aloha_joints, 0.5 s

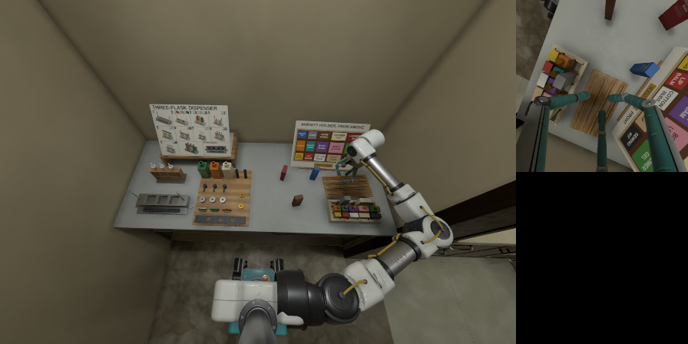R joints 81 65 -77 97 86 -94 33, 569 -442 183, 0 0 -100, 100 -1 0, 36, tips 0 -33 199, 17 10 200, -17 10 199. Torso joints 410. Base. Camera 53 -10 1098, 50 2 -87, 3 -100 -1
[1.408, 1.136, -1.345, 1.702, 1.500, -1.646, 0.568, 0.21, 0.000, -0.033, 0.199, 0.017, 0.010, 0.200, -0.017, 0.010, 0.199, 0.410, 0.000, 0.000, 0.000]

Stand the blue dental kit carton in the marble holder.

[1.387, 0.814, -1.362, 1.474, 1.425, -1.626, 0.814, 0.21, 0.000, -0.034, 0.199, 0.017, 0.010, 0.200, -0.018, 0.010, 0.199, 0.411, 0.000, 0.000, 0.000]
